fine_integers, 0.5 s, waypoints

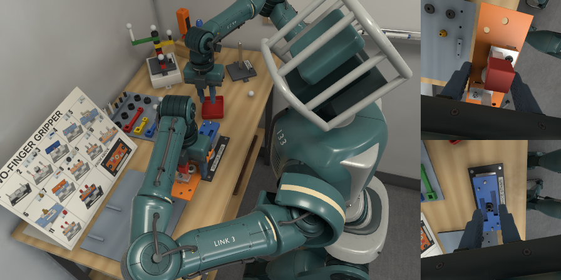R 390 -128 230, 0 0 -100, -99 -10 0, 24. L 327 148 248, 1 0 -100, -100 0 -1, 57. Base. Camera 37 580 931, 30 -59 -75, -93 -35 -10
39004,-12848,23027,23290,-21062,68,2386,32663,14776,24771,-22192,22154,-79,5732,0,0,0

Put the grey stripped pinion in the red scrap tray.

39913,-7353,17018,22389,-22094,4,2386,30836,20145,24832,-22185,22153,-6,4758,0,-2,0
